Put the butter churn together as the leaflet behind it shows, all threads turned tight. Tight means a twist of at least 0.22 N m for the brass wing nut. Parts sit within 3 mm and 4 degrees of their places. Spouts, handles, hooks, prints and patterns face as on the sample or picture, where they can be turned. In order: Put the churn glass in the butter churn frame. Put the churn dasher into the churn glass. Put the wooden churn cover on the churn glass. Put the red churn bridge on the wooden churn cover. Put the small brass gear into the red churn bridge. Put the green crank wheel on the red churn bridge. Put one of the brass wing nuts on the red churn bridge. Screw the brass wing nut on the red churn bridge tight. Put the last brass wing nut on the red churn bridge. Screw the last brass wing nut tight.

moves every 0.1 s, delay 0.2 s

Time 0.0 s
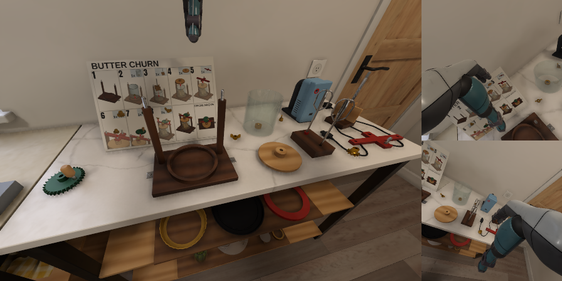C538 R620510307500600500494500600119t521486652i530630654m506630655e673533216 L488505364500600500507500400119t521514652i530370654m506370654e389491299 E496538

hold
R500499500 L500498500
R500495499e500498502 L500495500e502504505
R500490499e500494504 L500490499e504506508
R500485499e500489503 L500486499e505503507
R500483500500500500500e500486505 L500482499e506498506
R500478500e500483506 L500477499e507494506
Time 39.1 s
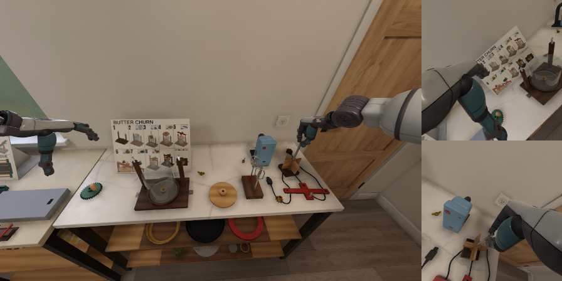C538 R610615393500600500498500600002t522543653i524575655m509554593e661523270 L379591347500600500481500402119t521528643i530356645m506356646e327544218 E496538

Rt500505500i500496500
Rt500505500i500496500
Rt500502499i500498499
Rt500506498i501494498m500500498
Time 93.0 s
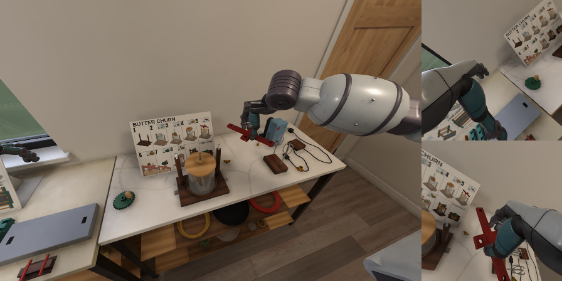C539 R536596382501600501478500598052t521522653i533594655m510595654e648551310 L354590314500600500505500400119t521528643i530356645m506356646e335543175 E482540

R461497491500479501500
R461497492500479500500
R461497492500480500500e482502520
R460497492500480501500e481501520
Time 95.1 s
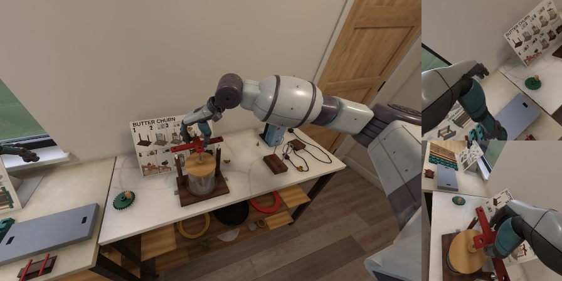C539 R484601370500600500408500539052t521522653i533594655m510595654e619559336 L354590314500600500505500400119t521528643i530356645m506356646e335543176 E482540

R499505501500501500500
R499507501
R499507501500501500500
R500507501
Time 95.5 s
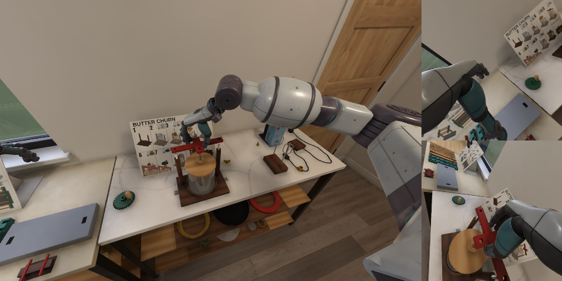C539 R484602371500600500408500539052t521522653i533594655m510595654e619560336 L354590314500600500505500400119t521528643i530356645m506356646e335543176 E482540

R500508500
R500508500
R500507500
R500504500
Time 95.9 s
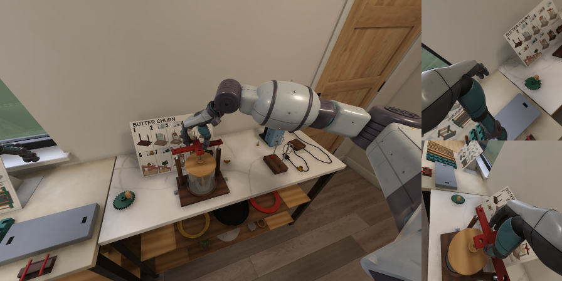C539 R484606371500600500408500540052t521522653i533594655m510595654e619562336 L354590314500600500505500400119t521528643i530356645m506356646e335543176 E482540

R500502500
hold
hold
hold
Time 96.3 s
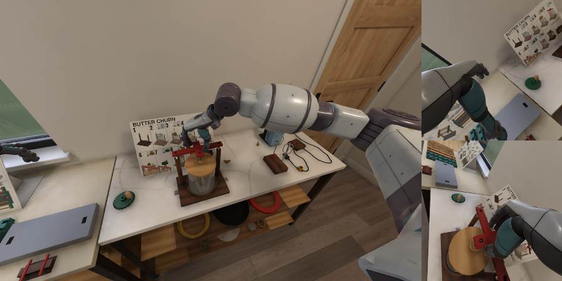C539 R484608371500600500408500540052t521522653i533594655m510595654e619562335 L354590314500600500505500400119t521528643i530356645m506356646e335543176 E482540

R500501500
R500504500
R500507500
R500508500
R500509500
R500509500
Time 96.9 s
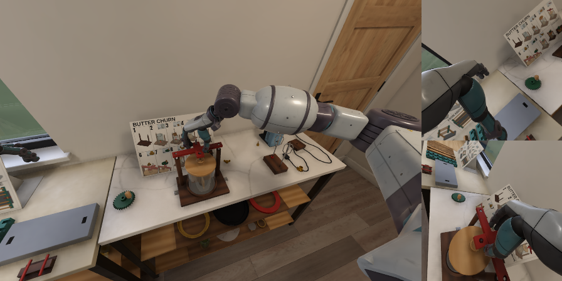C539 R484610371500600500408500540052t521522653i533594655m510595654e619564335 L354590314500600500505500400119t521528643i530356645m506356646e335543176 E482540

R500507500
R500504500
Rt500525495i501490499
hold
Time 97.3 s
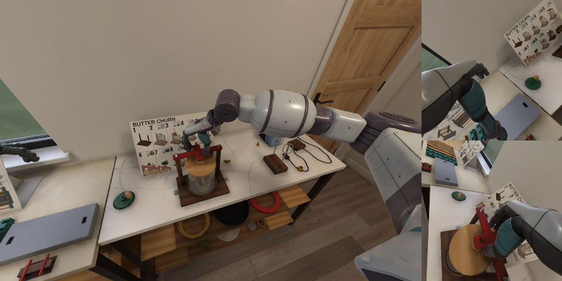C539 R484613371500600500408500540052t521522653i533594655m510595654e619565335 L354590314500600500505500400119t521528643i530356645m506356646e335543176 E482540

hold
R500499500
Rt500519497i501492499m498489498
R500498500t500506499i500497499m499496499
Rt500499500i500501500m500501500
hold
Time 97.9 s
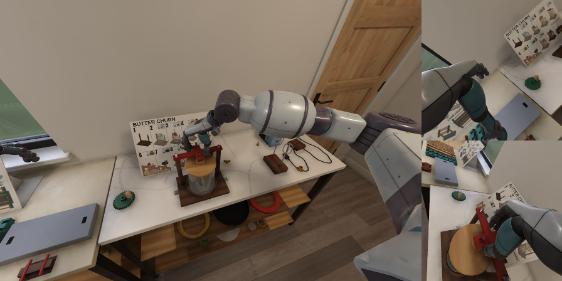C539 R484613371500600500408500540053t521521653i534594655m510595655e619565335 L354590314500600500505500400119t521528643i530356645m506356646e335543176 E482540

Ri500501500m500501500
Rt500500499i500501500m500501500
Rt500498500i500503500m500503500
Rt500493500i501507500m500507500
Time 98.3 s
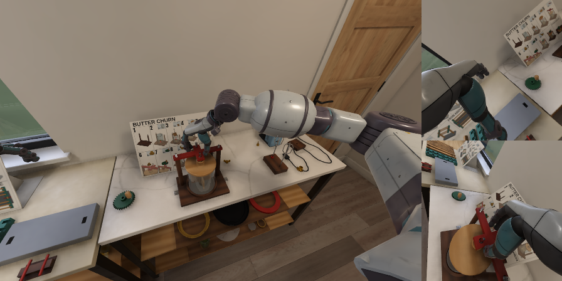C539 R484613371500600500408500540058t521519653i533596655m510598655e619565335 L354590314500600500505500400119t521528643i530356645m506356646e335543176 E482540

Rt501490501i501510500m499508500
Rt501494500i500506500m499504500
Ri500502500
Ri500499500
hold
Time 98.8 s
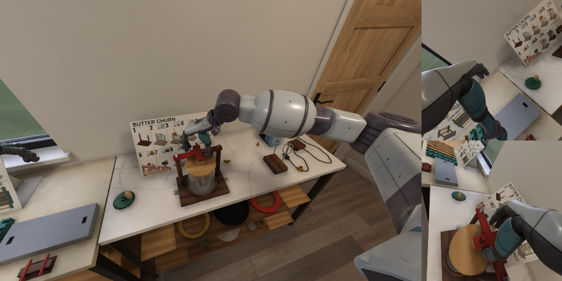C539 R484613371500600500408500540073t522511653i534605655m509605655e619565335 L354590314500600500505500400119t521528643i530356645m506356646e335543176 E482540

hold
R500495500e501494501
R500488500
R501477500
R503469500500501500500
R509462501500502500500
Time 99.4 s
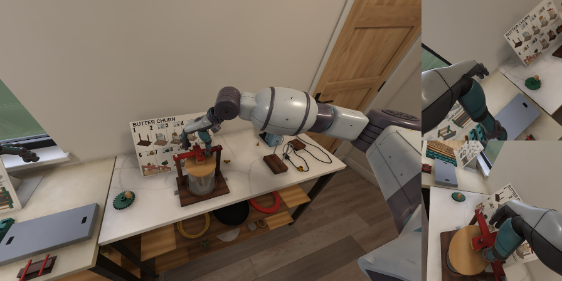C539 R484609371500600500408500540073t522511653i534605655m509605655e619562335 L354590314500600500505500400119t521528643i530356645m506356646e335543175 E482540

R518463502500503500500t500502500i500499500m500498500
R530470503500505500500t500506500i500495500m500494500
R541479505500507500500t500509500i500492500m500491500e531485477
R551490507500509500500t500511500i500490500m500490500e538488469
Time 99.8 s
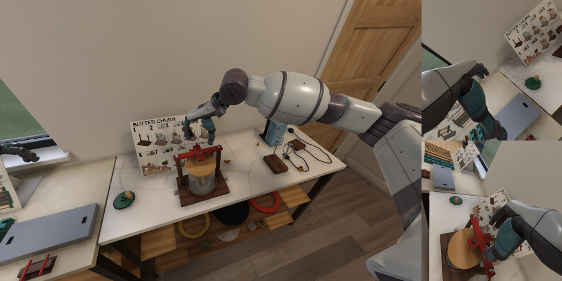C539 R491594372500600501410500544069t522513653i534603655m509602655e625556333 L354590314500600500505500400119t521528643i530356645m506356646e336543175 E482540

R557497508500509500500t500511500i500489500m500489500e542490463
R559505507499510500500t500510500i500493500m500494500
R559505508499510500500t500502500i500494500m500494500
R559504508500510500500t500502500i500496500
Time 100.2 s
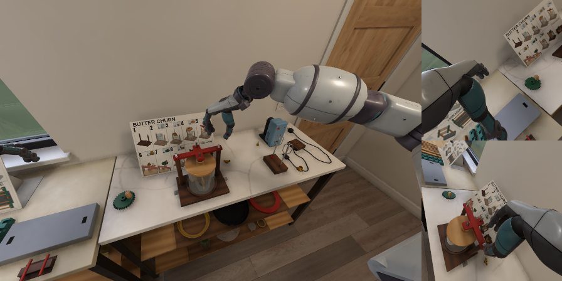C539 R513592375500600500417499555043t522526653i534590655m509590655e640552319 L354590314500600500505500400119t521528643i530356645m506356646e335543176 E482540

R559505507500510499500t499500500i500498500m500498500
R559505507500510499500t500509499i499495499m500496499
R559505508500510500500t500501500i500499500m500499500
R560505508500510500500t500503499i500498499m500498499
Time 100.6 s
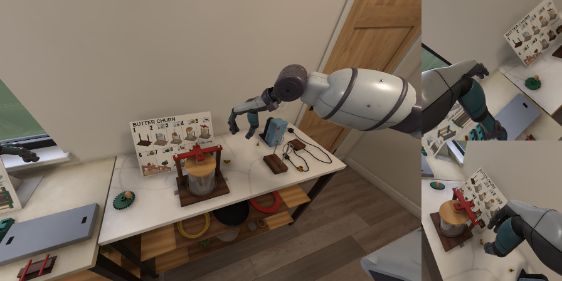C539 R537594378500600500425500566037t521529653i534586655m509586655e654549301 L354590314500600500505500400119t521528643i530356645m506356646e335543176 E482540

R560505508500511500500t500498500i500501500m500501500
R559505507500511499500i500501500
R559505508500510499500
R559505508500510500500m500501500
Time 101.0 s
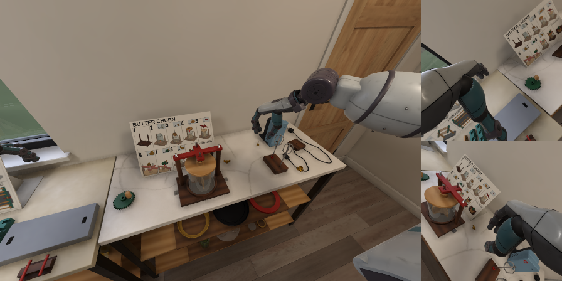C539 R561596381499600501436499577034t521531653i534585654m509585654e663544284 L354590314500600500505500400119t521528643i530356645m506356646e335543176 E482540

R559505508500510500500
R559506507500510500500e509493470
R559506508500510499500
R556509508500510500500
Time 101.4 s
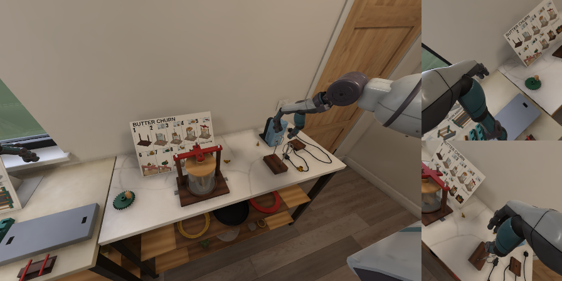C539 R585598385500600500447499585036t521530653i534586654m509586654e668540271 L354590314500600500505500400119t521528643i530356645m506356646e335543176 E482540

R553516507500509500500
R547525506500508499500
R542533506500507499500
R533543505500506499500
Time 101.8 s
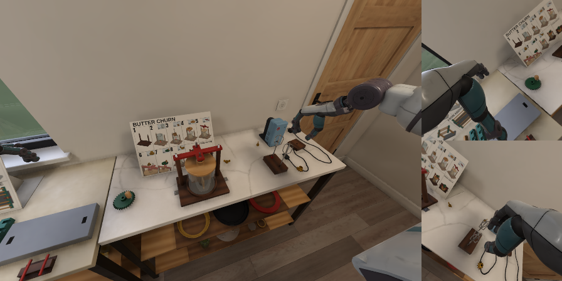C539 R607605388499600500458500591036t521530653i534586654m509586654e669537263 L354590314500600500505500400119t521528643i530356645m506356646e335543176 E482540

R528550504500505500500
R522553503500504500500
R519552503501504500500e499508507
R514545502
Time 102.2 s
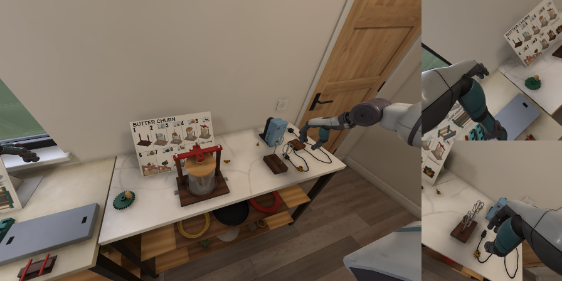C539 R619624389499600500465500594036t521530653i534586654m509586654e669537263 L354590314500600500505500400119t521528643i530356645m506356646e335543176 E482540

R511536502501502499500
R507525501
R503516500
R500507500500500500500
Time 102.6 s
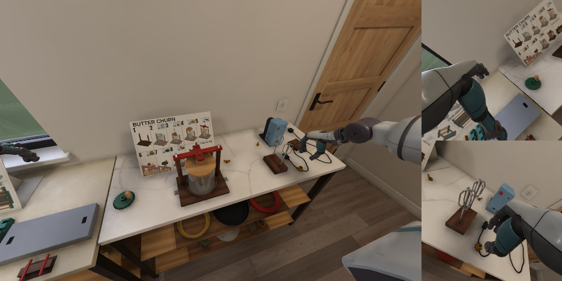C539 R624639390500600500468500595036t521530653i534586654m509586654e669540267 L354590314500600500505500400119t521528643i530356645m506356646e335543176 E482540

hold
hold
hold
R500501500500502500500
R500503500500505500500
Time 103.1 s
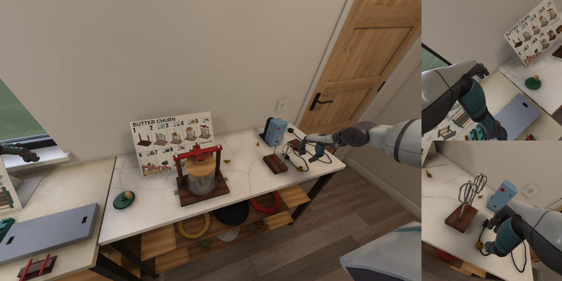C539 R624641390500600500468500595036t521530653i534586654m509586654e668540267 L354590314500600500505500400119t521528643i530356645m506356646e335543176 E482540

R500506500500509500500
R501509499500513500500
R501511499500517500500
R501513500500519500500
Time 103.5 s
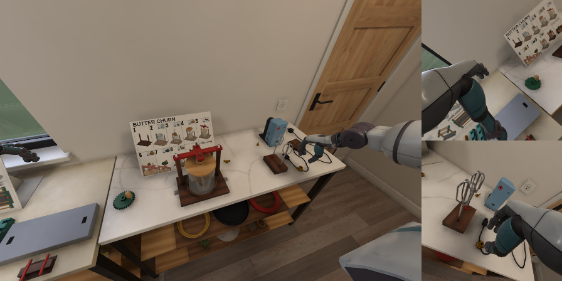C539 R624643390500600500479500598036t521530653i534586654m509586654e668540268 L354590314500600500505500400119t521528643i530356645m506356646e335543176 E482540

R500513500500520500500
R500514500500521500500
R501514500500521499500
R501515500500520499500
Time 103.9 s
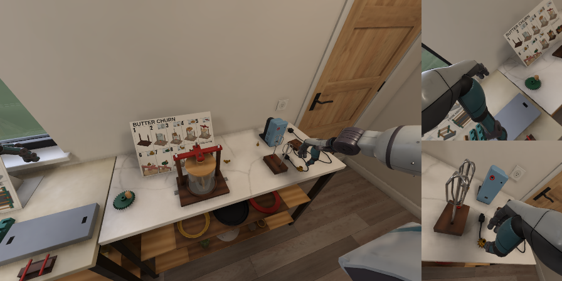C539 R625649390499600500507500600036t521530653i534586654m509586654e668542270 L354590314500600500505500400119t521528643i530356645m506356646e335543176 E482540

R501517500500518500500
R500521500500515500500
R500524500500510499500
R500525500500506499500
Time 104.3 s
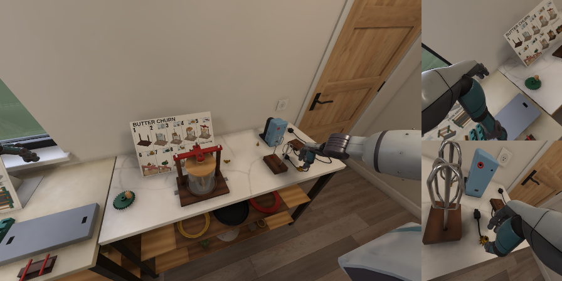C539 R625656390500600500532500595036t521530653i534586654m509586654e666545275 L354590314500600500505500400119t521528643i530356645m506356646e335543176 E482540

R500522500
R500517500
R500510500
R500505499
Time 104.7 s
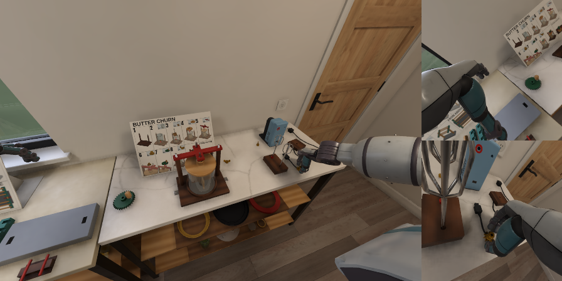C539 R625665390500600500537500593036t521530653i534586654m509586654e665548280 L354590314500600500505500400119t521528643i530356645m506356646e335543176 E482540

hold
Rt500499501
hold
hold
R500500500t500498501
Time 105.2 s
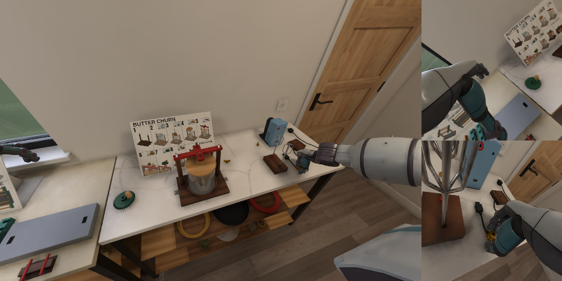C539 R625665390500600500537500593035t521531653i534586654m509586654e665548280 L354590314500600500505500400119t521528643i530356645m506356646e335543176 E482540

R500497500
R500494500
R501491500
hold
Rt500501499
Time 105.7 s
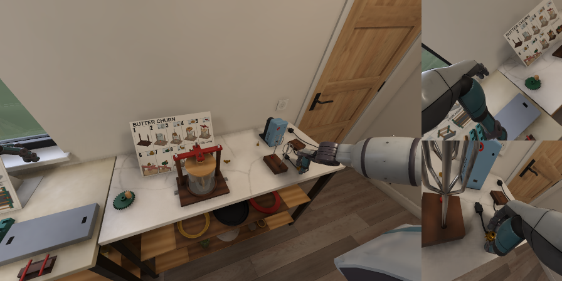C539 R625663389500600500537500593037t521529654i534586654m509586654e665547279 L354590314500600500505500400119t521528643i530356645m506356646e335543175 E482540

R499500500
Rt500506499i500497500m500497500
Rt500505500i500496500m500495500
Ri500496500
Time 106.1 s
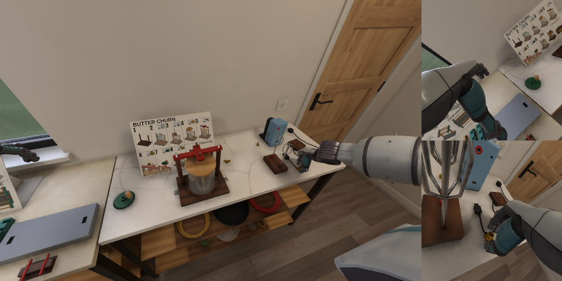C539 R625662390500600500537500593036t521530653i534586654m509586654e665547279 L354590314500600500505500400119t521528643i530356645m506356646e335543176 E482540

Rt500503500i500496500m500495500
Rt500503500i500496500m500495500
Rt500503500i500496500m500495500
Rt500503500i500495500m500495500
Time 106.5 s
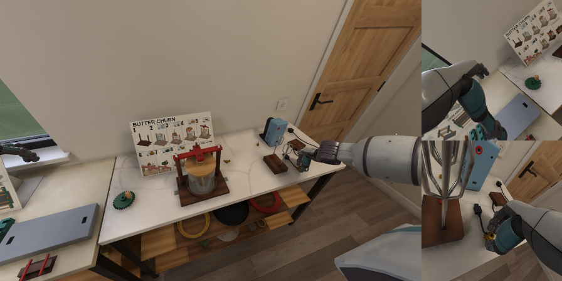C539 R625662390500600500537500593025t522535653i534581654m509580654e665547279 L354590314500600500505500400119t521528643i530356645m506356646e335543176 E482540

Rt500504500i500495500m500495500
Rt500504500i500495500m500495500
Rt500504500i500495500m500496500
Rt500501500i500499500m500499500
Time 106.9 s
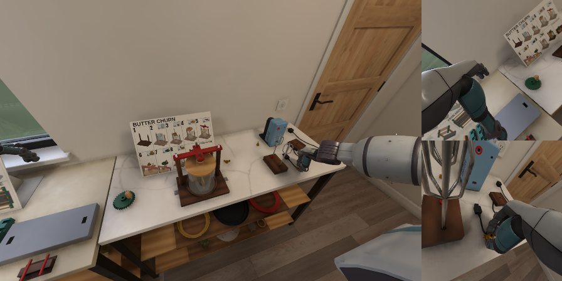C539 R625662390500600500537500593015t522539653i534575655m509574655e665547279 L354590314500600500505500400119t521528643i530356645m506356646e335543176 E482540

Rt500506498i499498499m500498498
Rt501511496i499496498m500496497
Rt501512496i499495498m499495497
Rt501512497i499494498m499494498
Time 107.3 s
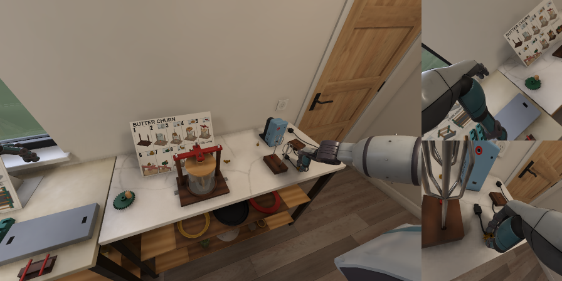C539 R625662390500600500537500593012t522541653i534573655m509572654e665547279 L354590314500600500505500400119t521528643i530356645m506356646e335543176 E482540

Rt501509498i499495498m500496499
Rt501508498
hold
hold
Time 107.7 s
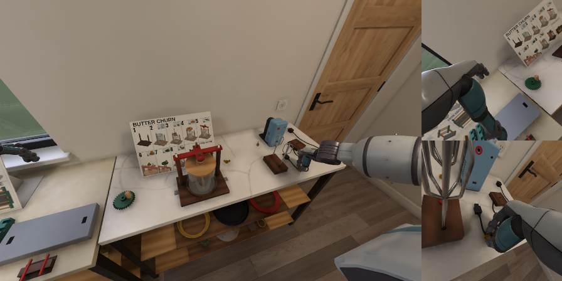C539 R625662390500600500537500593009t521542653i534573654m509571654e665547279 L354590314500600500505500400119t521528643i530356645m506356646e335543176 E482540

R500496500
R500491500
R499483500
R497476499
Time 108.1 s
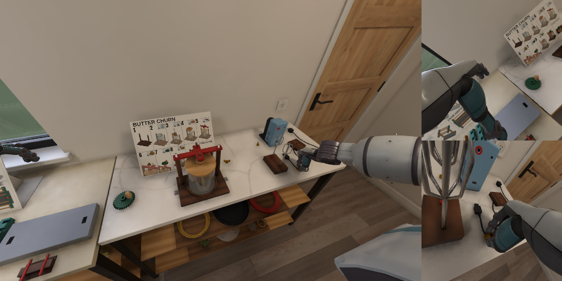C539 R625661389500600500537500593010t521542653i534573654m509571654e665547278 L354590314500600500505500400119t521528643i530356645m506356646e335543176 E482540

R494467498t502509498i499494499
R492460498t502511497i499494498m500496498
R489451498t502512497i498493498m499495498
R487446497t502513496i498492497e505495484
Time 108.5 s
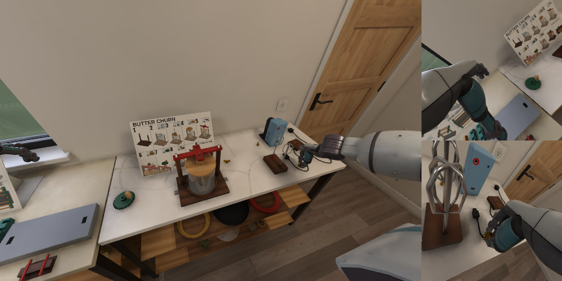C539 R623651389500600500537500593009t521543653i534573654m509571654e667544274 L354590314500600500505500400119t521528643i530356645m506356646e335543176 E482540

R484444497
R482443497500501500500t502512496m500495498
R479444496
R476448495499501500500
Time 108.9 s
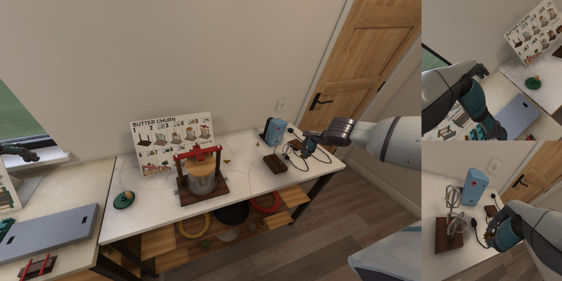C539 R618629388500600501537499593009t521543653i534573654m508571654e668542268 L354590314500600500505500400119t521528643i530356645m506356646e335543176 E482540

R471453495
R466460494499501500500
R460469493
R454476493500501500500
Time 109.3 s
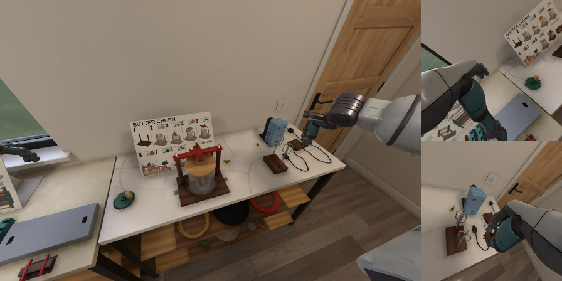C539 R608609386500600500538500592009t521543652i534573654m509571654e668541270 L354590314500600500505500400119t521528643i530356645m506356646e335543176 E482540

R448484491500502500500
R444490490
R442494490499502500500
R441496490
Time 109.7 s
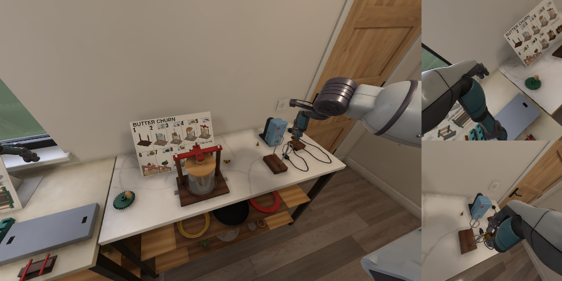C539 R589600383500600501541499591009t521543652i534573654m509571654e664544282 L354590314500600500505500400119t521528643i530356645m506356646e335543176 E482540

R440497490499502500500
R440498489e471509551
R441497489500501500500e467507551
R441496489500501500500e463507551
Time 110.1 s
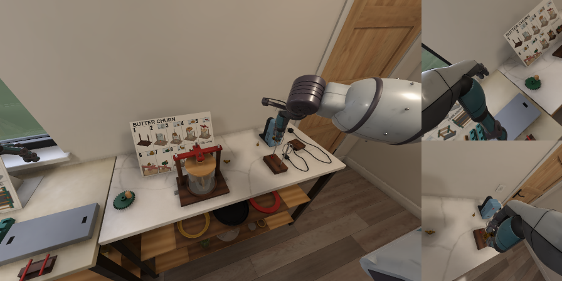C539 R565598378500600500543500590009t521543652i534573654m509571654e654549301 L354590314500600500505500400119t521528643i530356645m506356646e335543176 E482540

R441497489499502500500e458509552
R441497490499502500500e453508551
R440498490499502500500e450508550
R440496489e447500547
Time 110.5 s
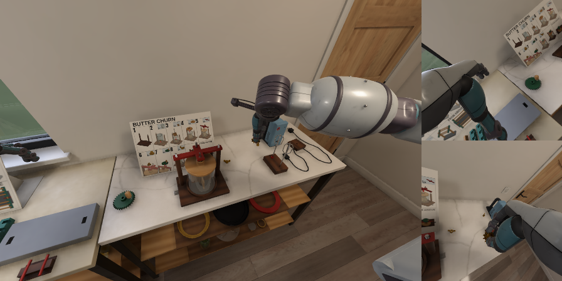C539 R541596373500600500545500589009t521543652i534573654m509571654e638551322 L354590314500600500505500400119t521528643i530356645m506356646e335543176 E482540

R440498488500501500500e445485544
R441496489500502500500e444470540
R443499489e444462534
R447502490499501500500e445460528
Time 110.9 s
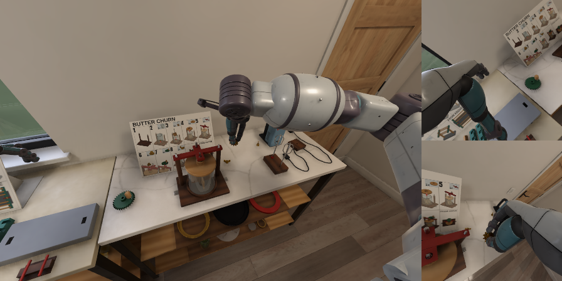C539 R517595368500600500547500588009t521543652i534573654m509571654e615546339 L354590313500600500505500400119t521528643i530356645m506356646e335543175 E482540

R453504491500501500500e450461522
R461505493e456465516
R470506494500501501500e465472510
R478506496e474477506
